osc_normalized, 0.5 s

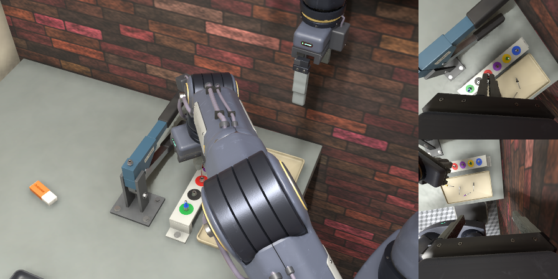R 349 -278 1032, 0 0 -100, 0 -100 0, 110. L 496 -143 871, 19 -17 -97, -65 -76 0, 4. Camera 151 464 1688, 32 -60 -74, -89 -46 -2

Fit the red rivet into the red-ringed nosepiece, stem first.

[0.000, 0.000, 0.000, 0.000, 0.000, 0.000, -1.00, -0.002, -0.003, -0.023, 0.000, 0.000, 0.000, 1.00]
